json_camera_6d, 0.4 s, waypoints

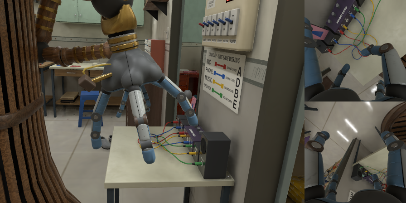R -17 64 523, 21 94 28, -10 -27 96, 195, tips 0 -110 179, 109 0 179, 0 109 179, -109 0 179. L -19 26 1066, 36 90 24, -2 27 -96, 57, tips 0 38 170, 146 0 158, 0 -39 171, -142 0 162. Base. Camera 1248, 4 -96 -26
{"right": {"position": [-0.017, 0.064, 0.523], "rotation": [-0.973, 0.228, -0.033, -0.096, -0.269, 0.958], "gripper": 0.195, "thumb": [0.000, -0.110, 0.179], "index": [0.109, 0.000, 0.179], "middle": [0.000, 0.109, 0.179], "ring": [-0.109, 0.000, 0.179]}, "left": {"position": [-0.019, 0.026, 1.066], "rotation": [0.931, -0.345, -0.117, -0.023, 0.267, -0.964], "gripper": 0.057, "thumb": [0.000, 0.038, 0.170], "index": [0.146, 0.000, 0.158], "middle": [0.000, -0.039, 0.171], "ring": [-0.142, 0.000, 0.162]}, "base": [0.000, 0.000, 0.000]}

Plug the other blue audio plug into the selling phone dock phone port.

{"right": {"position": [-0.017, 0.064, 0.523], "rotation": [-0.973, 0.228, -0.033, -0.096, -0.269, 0.958], "gripper": 0.195, "thumb": [0.000, -0.110, 0.179], "index": [0.109, 0.000, 0.179], "middle": [0.000, 0.109, 0.179], "ring": [-0.109, 0.000, 0.179]}, "left": {"position": [-0.053, 0.004, 1.007], "rotation": [0.940, -0.286, -0.187, -0.112, 0.261, -0.959], "gripper": 0.100, "thumb": [0.000, 0.060, 0.179], "index": [0.146, 0.000, 0.157], "middle": [0.000, -0.059, 0.179], "ring": [-0.147, 0.000, 0.157]}, "base": [0.000, 0.000, 0.000]}
